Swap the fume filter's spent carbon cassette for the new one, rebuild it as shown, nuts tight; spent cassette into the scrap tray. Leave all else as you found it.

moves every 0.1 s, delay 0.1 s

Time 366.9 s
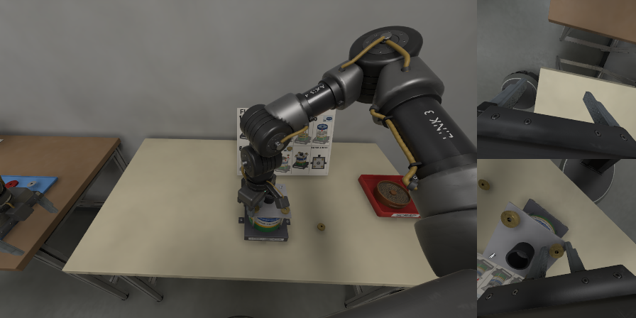C544 R512630329500600500443500418034e564531343 L359630312500600500505500600110e349540257

R500499500500435501500
R500500499500434501500e499496499
R500500500500435500500
R500500500500435500500
R500500500500435500500
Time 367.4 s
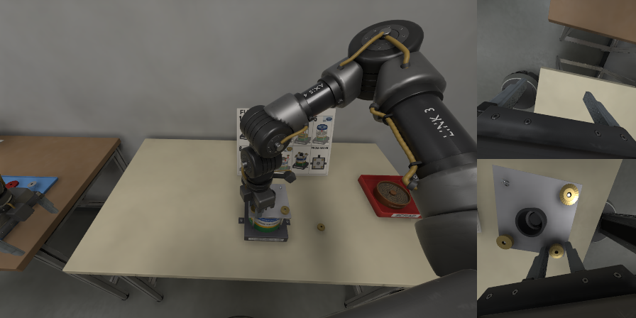C544 R512630329500600500547500412034e562529342 L358631312500600500505500600110e348540257

R500500500500434500500e500494499
R501500500500434500500
R500499500500434500500
R500499500500448500479
R500500500500471500500
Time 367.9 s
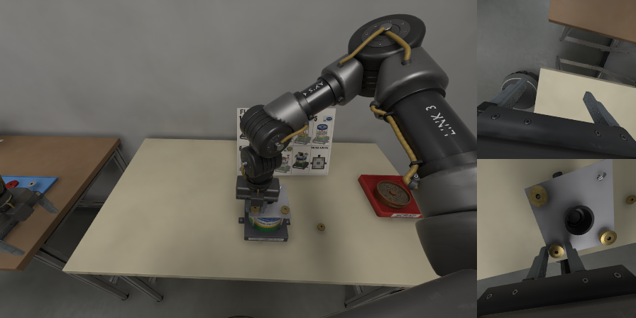C544 R512630329500600500600500501034e562527342 L359630312500600500505500600110e348540257

hold
hold
hold
hold
R500500500500513500500e501498500
R500500500500536500500
